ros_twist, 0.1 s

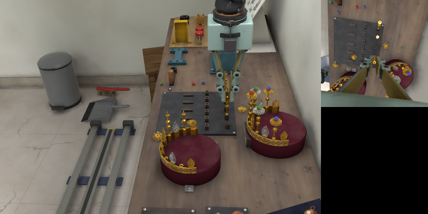R 712 482 108, 0 0 -100, 100 0 0, 10. Camera 657 -476 730, -13 81 -57, 99 11 -8

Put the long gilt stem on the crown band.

twist: {linear: {x: -0.019, y: -0.019, z: 0.118}, angular: {x: 0.00, y: 0.00, z: 0.00}}
gripper: {position: 0.000}
